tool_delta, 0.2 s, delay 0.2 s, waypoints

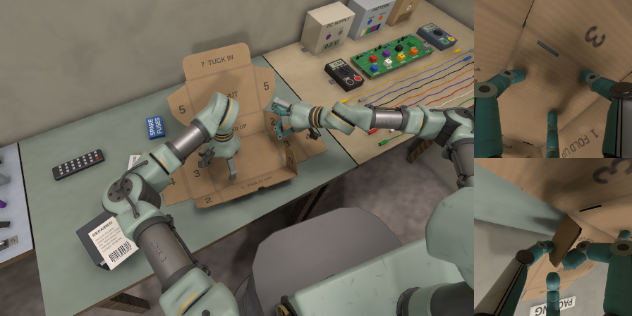R 121 695 586, -68 54 49, -70 -29 -66, 15, tips 0 -6 149, 18 11 109, -16 10 108. L -33 746 441, 1 100 0, -100 1 9, 90, tips 0 53 147, 46 -26 146, -45 -27 146. Base. Camera 763, 1 85 52, 100 -1 0

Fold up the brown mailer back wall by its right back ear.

R500496502498512506504t500522486i498496496m500499501 L500501510499501499499t500500499i492501501m495498501 B500500500
